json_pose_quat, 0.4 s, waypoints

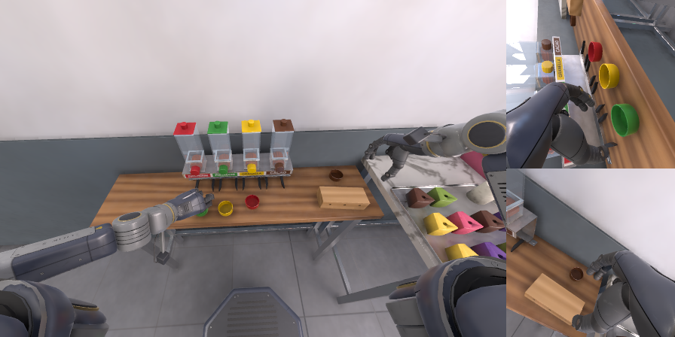R 431 -377 1044, -1 8 -100, 100 1 -1, 67, tips 15 5 124, 24 87 126, 6 87 125, -10 41 66, -22 39 59. L 436 183 874, 69 16 -71, -25 97 -3, 66, tips 15 -6 124, 24 -87 125, 7 -87 125, -10 -40 66, -22 -39 60. Base. Camera 110 -4 1420, 65 -3 -76, -4 -100 0
{"right": {"position": [0.431, -0.377, 1.044], "rotation": [0.035, -0.703, -0.710, -0.025], "gripper": 0.067, "thumb": [0.015, 0.005, 0.124], "index": [0.024, 0.087, 0.126], "middle": [0.006, 0.087, 0.125], "ring": [-0.010, 0.041, 0.066], "little": [-0.022, 0.039, 0.059]}, "left": {"position": [0.436, 0.183, 0.874], "rotation": [0.380, -0.124, 0.916, 0.036], "gripper": 0.066, "thumb": [0.015, -0.006, 0.124], "index": [0.024, -0.087, 0.125], "middle": [0.007, -0.087, 0.125], "ring": [-0.010, -0.040, 0.066], "little": [-0.022, -0.039, 0.060]}, "base": [0.000, 0.000, 0.000]}

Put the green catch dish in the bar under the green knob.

{"right": {"position": [0.431, -0.378, 1.044], "rotation": [0.034, -0.703, -0.710, -0.025], "gripper": 0.068, "thumb": [0.015, 0.005, 0.125], "index": [0.024, 0.087, 0.125], "ring": [-0.010, 0.041, 0.065], "little": [-0.021, 0.039, 0.059]}, "left": {"position": [0.434, 0.183, 0.852], "rotation": [0.389, -0.084, 0.917, 0.034], "little": [-0.021, -0.039, 0.059]}}
